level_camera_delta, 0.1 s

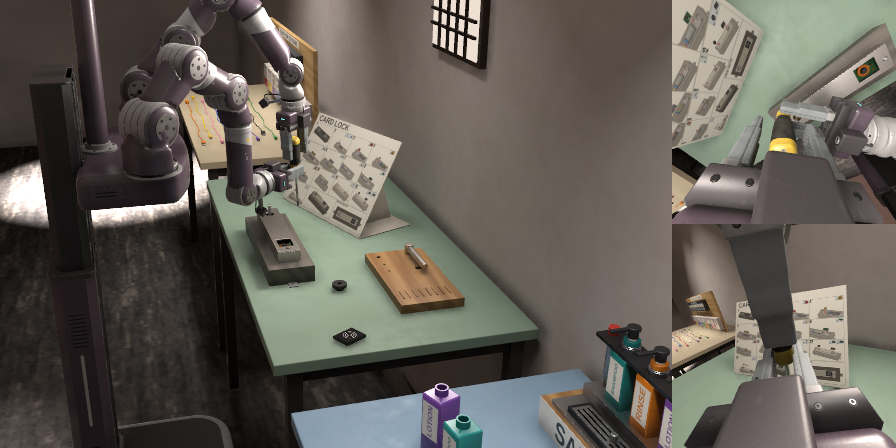R -117 725 2198, 58 -1 81, 81 -1 -58, 26. L -114 674 2197, 3 100 5, -58 6 -81, 58. Base. Camera 938, 0 38 93, 100 0 0

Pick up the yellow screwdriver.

R500500500500500500474 L500509500500500500500 B500500500
